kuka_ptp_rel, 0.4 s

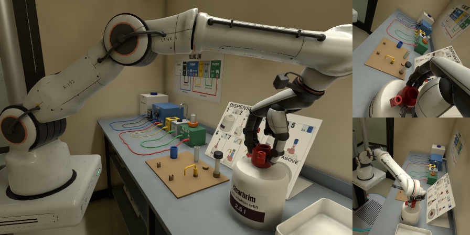R joints 19 48 50 -9 122 -157, 686 -105 961, 0 -1 -100, -11 99 -1, 50, tips 22 30 176, 33 102 178, 9 101 178, -14 57 94, -30 56 84. Torso joints 444. Base. Camera 353 -560 1182, 17 96 -24, 99 -17 2

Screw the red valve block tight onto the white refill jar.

PTP_REL {A1 0.02, A2 -0.13, A3 0.21, A4 0.21, A5 -0.27, A6 0.32}
GRIP(30.8)
SET_thumb({thumb_x 1.0, thumb_y 16.2, thumb_z -2.8})
SET_index({index_x -0.8, index_y -7.8, index_z -1.2})
SET_middle({middle_x 0.0, middle_y -7.2, middle_z -2.1})
SET_ring({ring_x 0.4, ring_y -0.1, ring_z -4.3})
SET_little({little_x 0.0, little_y -0.1, little_z -3.8})
